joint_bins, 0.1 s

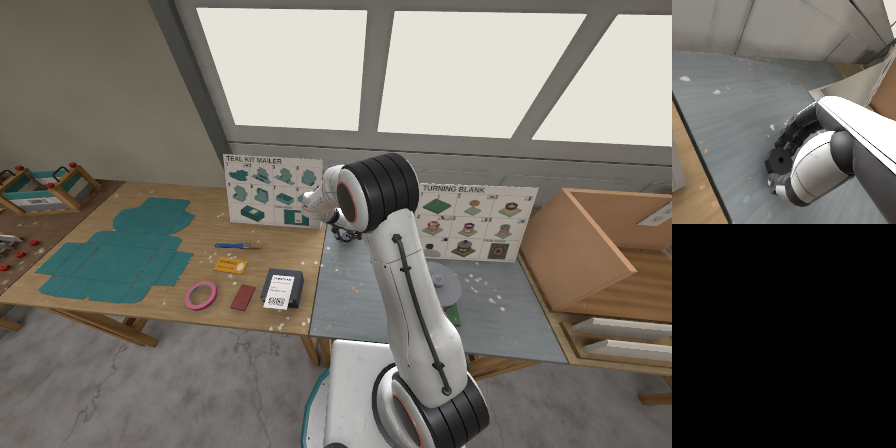R joints -30 39 101 -66 61 109, 619 171 26, 0 0 -100, 50 -87 0, 40, tips 21 37 176, 33 98 178, 9 97 177, -14 57 92, -30 56 83. Torso joints 576. Base. Camera 19 165 799, 65 6 -76, 9 -100 0

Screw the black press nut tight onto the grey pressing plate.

128 127 129 128 128 128 44 128 128 128 128 127 128 128 128 128 128 128 127 128 128 127 128 128 128 128
